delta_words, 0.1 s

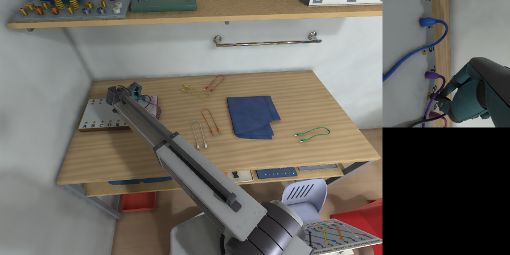R -273 713 749, 62 72 30, -42 -1 91, 0, tips 14 43 121, 19 58 122, 6 36 82, -8 29 70, -17 30 60. Base. Head -5 53. Camera 1606, 0 80 60, 100 0 0

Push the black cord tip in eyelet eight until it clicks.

R down 6 near 1 tipaway 0t505527486i502474489m501499496r500499496l500501498 B500500500
